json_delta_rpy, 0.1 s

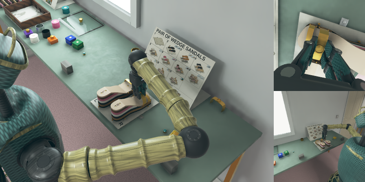R 655 -32 89, 6 1 -100, -100 0 -6, 20. Base. Camera -39 -826 1138, 46 54 -70, 76 -65 0

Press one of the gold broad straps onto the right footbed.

{"arm": {"position": {"x": 2.7, "y": 0.5, "z": -2.0}, "rotation": {"roll": -0.1, "pitch": 1.6, "yaw": 0.0}, "grip": 0.09}}
